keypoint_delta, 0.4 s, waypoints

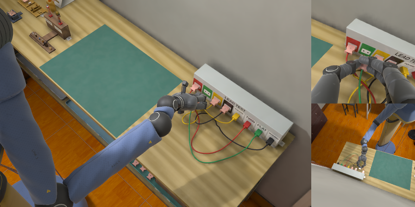R 181 1185 836, 53 63 57, 83 -25 -50, 3, tips 0 -17 177, 15 -2 169, -15 20 176. Base. Camera 1261, 0 83 56, 100 0 0

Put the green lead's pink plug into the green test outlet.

R505510507506499497498501501t500510497i500501500m499487495 B500500500
